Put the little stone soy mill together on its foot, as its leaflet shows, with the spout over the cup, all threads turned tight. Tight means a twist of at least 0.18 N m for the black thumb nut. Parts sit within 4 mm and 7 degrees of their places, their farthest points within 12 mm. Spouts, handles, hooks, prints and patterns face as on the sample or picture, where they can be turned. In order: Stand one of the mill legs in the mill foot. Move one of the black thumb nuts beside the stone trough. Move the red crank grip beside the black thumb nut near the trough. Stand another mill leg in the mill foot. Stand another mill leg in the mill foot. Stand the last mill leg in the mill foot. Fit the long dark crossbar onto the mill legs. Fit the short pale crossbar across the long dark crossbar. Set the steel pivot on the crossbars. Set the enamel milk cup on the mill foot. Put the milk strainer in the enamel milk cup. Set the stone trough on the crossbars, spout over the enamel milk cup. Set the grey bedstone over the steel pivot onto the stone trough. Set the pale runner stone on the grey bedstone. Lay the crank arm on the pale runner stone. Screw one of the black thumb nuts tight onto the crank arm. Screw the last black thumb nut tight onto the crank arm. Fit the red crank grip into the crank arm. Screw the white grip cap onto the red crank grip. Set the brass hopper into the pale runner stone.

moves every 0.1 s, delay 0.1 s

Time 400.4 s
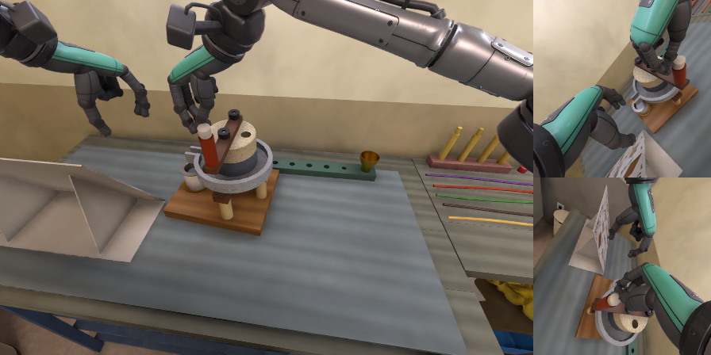C543 R474554342499600499412500547000t516555619i525558626m505544620r490541559l478540554e567524292 L437554346500600500453500412060t515491625i524416626m506416625r490459566l478461559e378529259 E508538

Rt505523482i496482491l500501498
Rt504514489i497490495m499492495r500501498
Rt501506496i497496498m498495497r500501498l500501498
Rt501505496m497496498
Rt500501499i499499499m498498499r500501498l500501498
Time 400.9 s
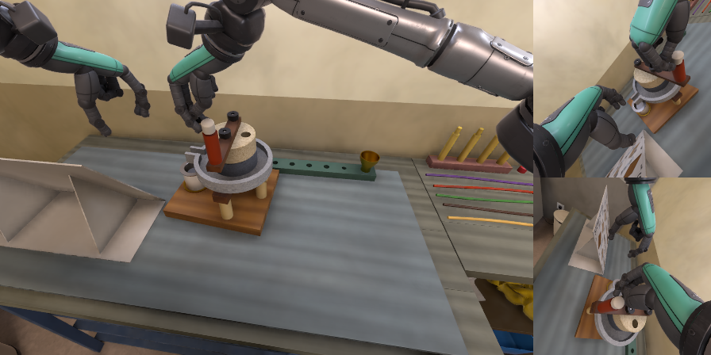C543 R474554342499600500412500547000t520569610i526547621m505541617r490542557l478541552e567524292 L437554346500600500453500412060t515491625i524416626m506416625r490459566l478461559e378529259 E508538

Rt499495503i500502500m497502501r499501498l500501498
R500500498t497488507i501505501m497506502r499501498
Rt496482511i501508503m497509505r499501498l500501498
Rt497476513i503512504m499510505r500501498
Rt499480509i502510503m500507504r500500501l501499501
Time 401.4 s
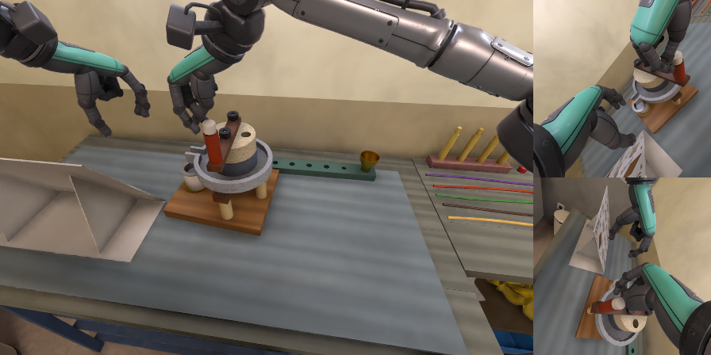C543 R474554342499600499412500547000t516562614i526551622m503546619r489544555l477543549e567524292 L437554346500600500453500412060t515491625i524416626m506416625r490459566l478461559e378529259 E508538

R500499501t499482507i502504502m501508503r501496512l502496511
R499496502t499487505i500499501m501504502 L500500500500503500500
R498491502i498497500 L500499500500506500500
R499486502t499497502i497495500m501500501 L500499501500510500500
R500483500500501500500t500492500i498501500m501504500 L499499501500514500500
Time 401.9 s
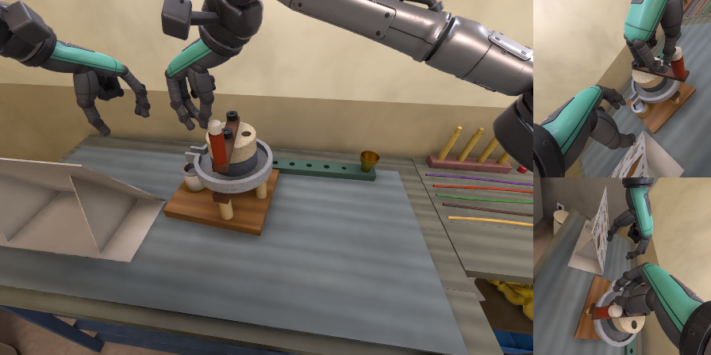C543 R473552343500600499412500547002t515540625i527558625m504555624r491540566l479539559e566523292 L437554346500600500448500415060t515491625i524416626m506416625r490459566l478461559e378529259 E508538

R505484497500507500500t500488500i499508500m501510500 L499500501500517500500
R509487494500512500500t500483499i500514500m501515500 L499500502500518500500
R511493494500516500500t500486500i500513500m501513501 L499499502500519500500
R509497495500518500500t500492500i499508500 L499499501500519500500
R505500496500518500500i498503500e507487495 L499500501500519500500
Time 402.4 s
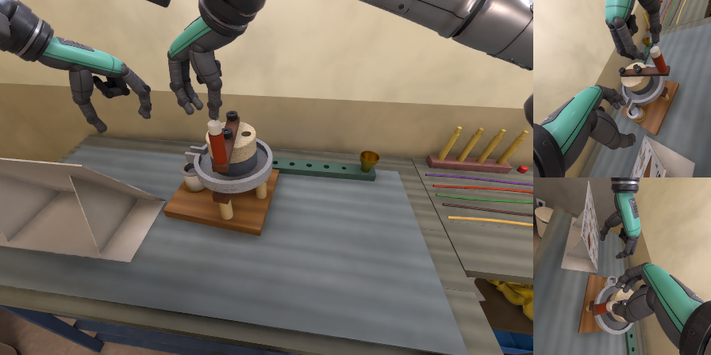C543 R477546341499600499422500563032t514523625i526570625m505570625r490540566l479539560e569519291 L436554347500600500423500436060t515491625i524416626m506416625r490459566l478461559e379529262 E508538

R501500499500518500500 L498500502500518500500
R499500500500517500500 L498500502500515500500
R499501499500517500500t501501500m501500500 L499500501500512500500
R500501499500517500500 L500500501499509501500
R501500500500518500500 L501499500500506501500
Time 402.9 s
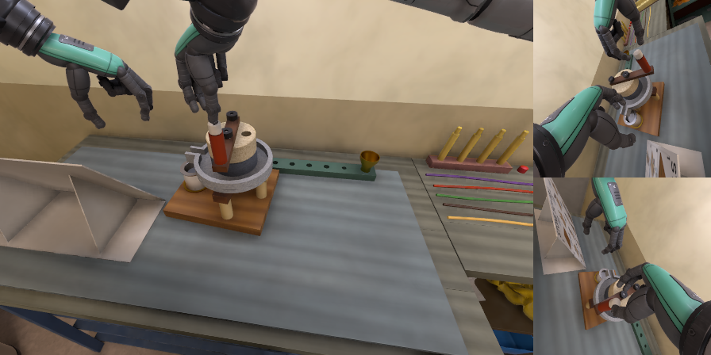C543 R477546340499600500446500584035t515522625i524572625m506572625r490540566l479539560e570513289 L436554348500600500409500459060t515491625i524416626m506416625r490459566l478461559e381528266 E508538

R501500500500517500500
R500500499500517500500
R499500499500517499500 L499500500
R499500500500517499500e487489497
R500501500500517500500 L500500500
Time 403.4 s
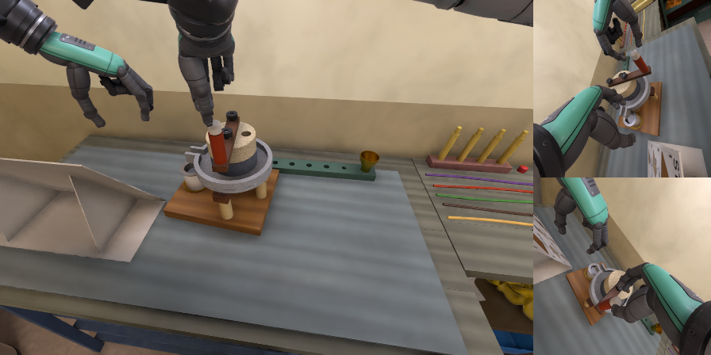C543 R477546340499600500475500597035t515522625i524572625m507572625r490540566l479539560e565509288 L436554348499600500407500463060t515491625i524416626m506416625r490459566l478461559e382528268 E508538

R501500500501518500500
R501500500500518500500
R500500500500516500500
R499500500500509500500
hold
